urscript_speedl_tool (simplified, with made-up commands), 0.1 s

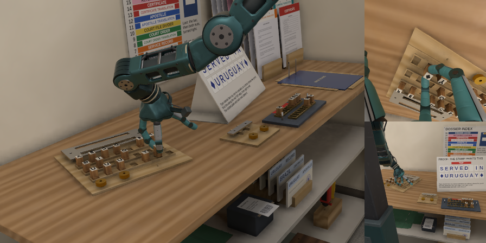R -102 474 1135, -2 99 13, -83 5 -55, 85, tips 0 -120 129, 14 8 150, -14 8 150. Base. Camera 519, -3 34 94, 100 8 0

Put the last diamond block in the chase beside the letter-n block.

speedl(in_tool([-0.088, -0.099, -0.103, -0.01, -0.01, -0.09]), a=5)
rq_move(135)
set_thumb([0.000, 0.000, 0.000])
set_index([0.000, 0.000, 0.000])
set_middle([0.000, 0.000, 0.000])
set_base([0.000, 0.000, 0.00])
